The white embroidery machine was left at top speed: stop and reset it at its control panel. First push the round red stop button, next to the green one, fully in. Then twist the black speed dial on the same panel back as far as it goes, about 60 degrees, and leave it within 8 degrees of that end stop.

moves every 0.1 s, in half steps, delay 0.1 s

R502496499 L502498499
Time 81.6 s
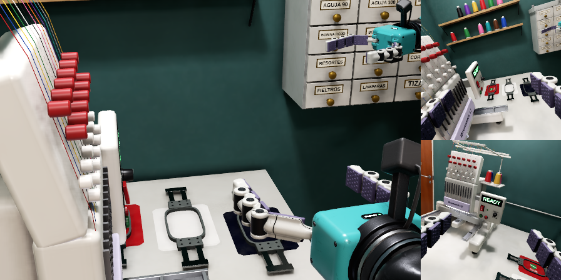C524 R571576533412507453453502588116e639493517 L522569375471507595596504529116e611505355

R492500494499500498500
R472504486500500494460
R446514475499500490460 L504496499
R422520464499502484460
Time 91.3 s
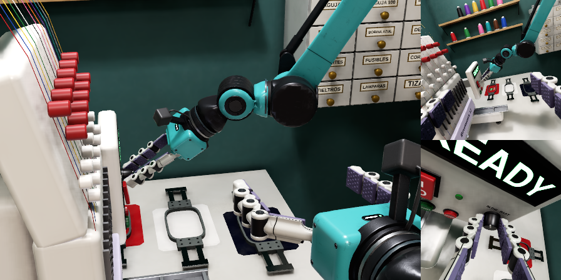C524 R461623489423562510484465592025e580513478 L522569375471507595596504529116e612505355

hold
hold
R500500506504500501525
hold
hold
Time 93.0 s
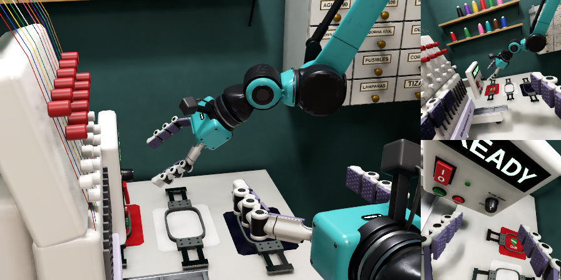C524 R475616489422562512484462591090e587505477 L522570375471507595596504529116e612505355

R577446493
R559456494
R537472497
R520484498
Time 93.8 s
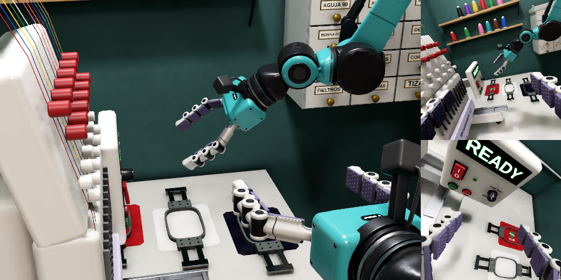C524 R488607487422562512484462591090e601495476 L522570375471507595596504529116e612505355

hold
hold
hold
hold
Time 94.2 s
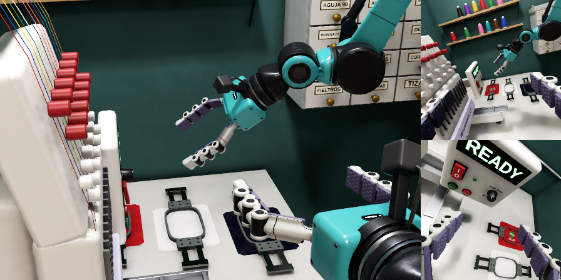C524 R488607487422562512484462591090e601495476 L522570375471507595596504529116e612505355

hold
hold
hold
hold
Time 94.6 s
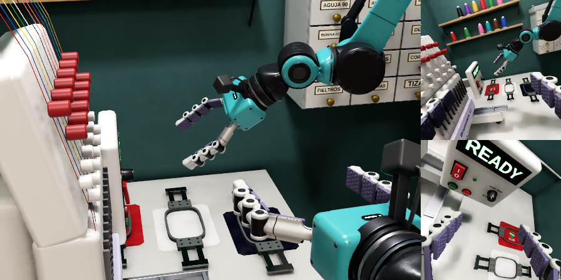C524 R488607487422562512484462591090e601495476 L522570375471507595596504529116e612505355

done
